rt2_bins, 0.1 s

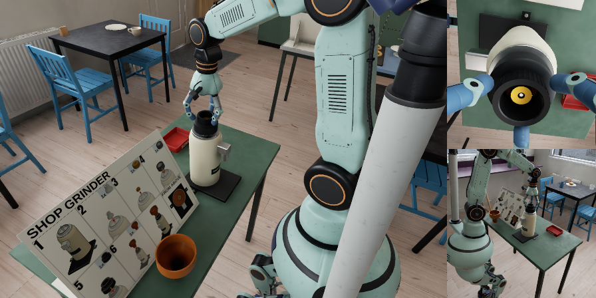R 382 -108 286, 0 0 -100, 93 -38 0, 63, tips 0 -40 147, 35 20 147, -34 20 147. Base. Camera 35 508 742, 32 -70 -64, -89 -46 6

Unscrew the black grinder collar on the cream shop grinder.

0 128 128 128 128 128 85 141 128 128 128 128 128 128 128 128 128 128 128 128
